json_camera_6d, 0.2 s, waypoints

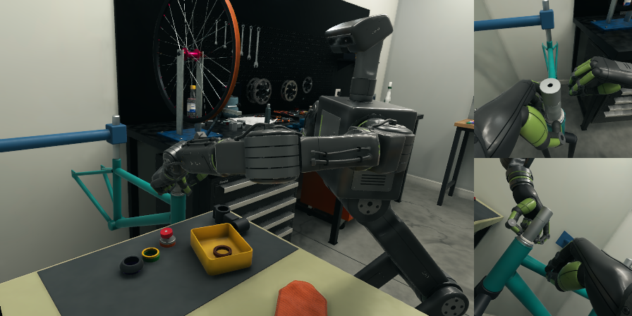R -180 90 1052, -65 74 -18, -55 -62 -56, 0, tips 14 41 124, 21 51 126, 4 50 125, -12 51 122, -28 53 109. L -176 100 966, 21 69 69, 84 23 -49, 20, tips 18 -22 107, 17 -69 109, 6 -45 65, -10 -42 58, -22 -41 52. Base. Camera 414, 6 -96 -28
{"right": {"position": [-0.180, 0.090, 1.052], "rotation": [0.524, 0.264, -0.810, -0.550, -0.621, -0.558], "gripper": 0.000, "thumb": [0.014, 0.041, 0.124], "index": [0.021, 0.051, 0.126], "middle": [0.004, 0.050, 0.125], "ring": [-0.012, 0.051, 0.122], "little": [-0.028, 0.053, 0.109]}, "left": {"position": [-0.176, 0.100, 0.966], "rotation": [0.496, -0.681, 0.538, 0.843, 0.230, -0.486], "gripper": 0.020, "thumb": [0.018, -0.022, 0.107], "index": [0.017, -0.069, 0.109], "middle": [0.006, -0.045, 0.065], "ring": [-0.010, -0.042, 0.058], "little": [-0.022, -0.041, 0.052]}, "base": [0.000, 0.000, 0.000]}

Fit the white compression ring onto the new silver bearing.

{"right": {"position": [-0.181, 0.090, 1.052], "rotation": [0.524, 0.263, -0.810, -0.550, -0.621, -0.558], "gripper": 0.000, "thumb": [0.015, 0.044, 0.123], "index": [0.021, 0.048, 0.125], "middle": [0.004, 0.049, 0.125], "ring": [-0.012, 0.051, 0.122], "little": [-0.028, 0.054, 0.109]}, "left": {"position": [-0.176, 0.102, 0.967], "rotation": [0.496, -0.681, 0.538, 0.843, 0.231, -0.485], "gripper": 0.004, "thumb": [0.018, -0.025, 0.105], "index": [0.018, -0.063, 0.106], "middle": [0.006, -0.045, 0.065], "ring": [-0.011, -0.042, 0.057], "little": [-0.022, -0.041, 0.052]}, "base": [0.000, 0.000, 0.000]}
